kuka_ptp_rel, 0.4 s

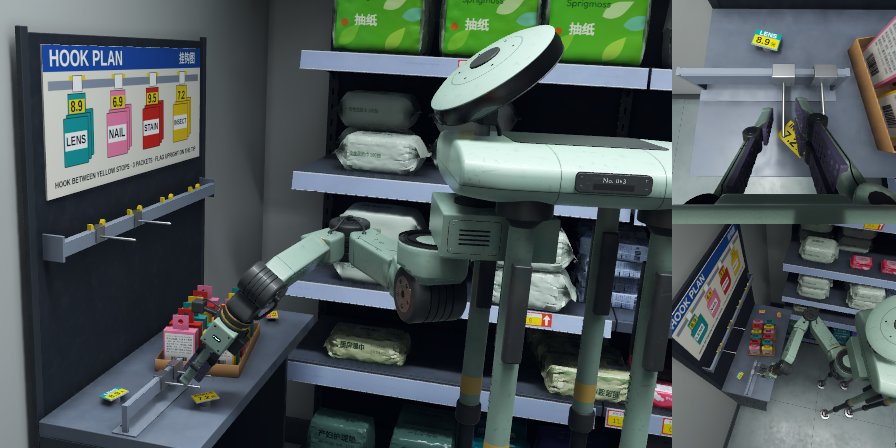R joints 70 92 -92 139 -125 83 85, 681 -37 74, 56 -13 -82, -23 -97 0, 26. Torso joints 594. Base. Camera 394 1345 720, 1 -97 -23, -100 -2 5

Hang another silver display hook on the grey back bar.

PTP_REL {A1 -1.53, A2 -2.36, A3 -4.64, A4 -4.40, A5 -4.67, A6 -2.82, A7 -1.22}
GRIP(0.0)
